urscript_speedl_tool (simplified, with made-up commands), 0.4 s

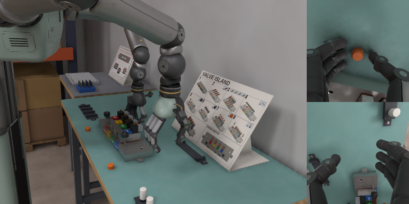R 55 378 749, 0 100 0, -92 0 -40, 64, tips 0 -41 145, 23 40 146, 0 40 147, -23 40 146. L -60 515 1233, -1 100 1, 65 1 -76, 38, tips 0 28 145, 23 -27 146, 0 -27 147, -23 -27 146. Base. Camera 534, 1 32 95, 100 -4 0

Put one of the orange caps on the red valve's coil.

right: speedl(in_tool([0.000, 0.000, 0.000, 0.00, 0.00, 0.00]), a=5)
right: rq_move(125)
right: set_thumb([0.000, 0.000, 0.000])
right: set_index([0.000, 0.000, 0.000])
right: set_middle([0.000, 0.000, 0.000])
right: set_ring([0.000, 0.000, 0.000])
left: speedl(in_tool([0.000, 0.000, 0.000, 0.00, 0.00, 0.00]), a=5)
left: rq_move(229)
left: set_thumb([0.000, -0.034, 0.000])
left: set_index([0.000, 0.033, 0.000])
left: set_middle([0.000, 0.025, 0.000])
left: set_ring([0.000, 0.033, 0.000])
set_base([0.000, 0.000, 0.000])
